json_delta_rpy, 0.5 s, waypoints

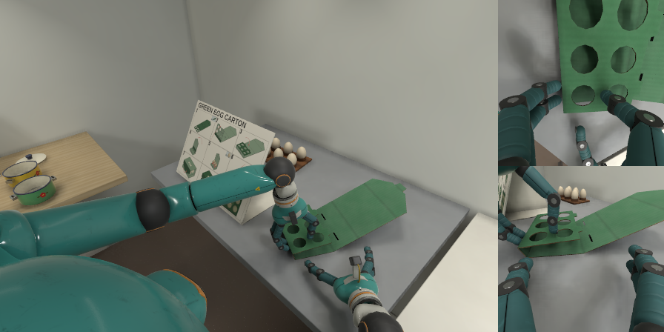R 515 -209 39, 86 40 -32, 45 -89 10, 126, tips 0 -78 144, 12 74 147, -12 74 146. L 545 -92 40, 13 -17 -98, 54 -81 21, 55, tips 0 36 145, 12 -36 147, -12 -36 147. Base. Camera -14 -229 644, 76 36 -54, 40 -92 -6

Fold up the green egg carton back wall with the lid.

{"right": {"position": {"x": 56.4, "y": -94.1, "z": 10.3}, "rotation": {"roll": -6.4, "pitch": -1.4, "yaw": 1.1}, "thumb": {"thumb_x": 0.0, "thumb_y": 1.7, "thumb_z": 1.2}, "index": {"index_x": 0.0, "index_y": -0.1, "index_z": 0.0}, "middle": {"middle_x": 0.0, "middle_y": 0.0, "middle_z": 0.4}}, "left": {"position": {"x": -0.2, "y": 0.0, "z": -0.3}, "rotation": {"roll": 0.1, "pitch": 0.0, "yaw": 0.0}, "grip": 0.44, "thumb": {"thumb_x": 0.0, "thumb_y": 0.8, "thumb_z": 0.0}, "middle": {"middle_x": 0.0, "middle_y": -0.6, "middle_z": 0.0}}}
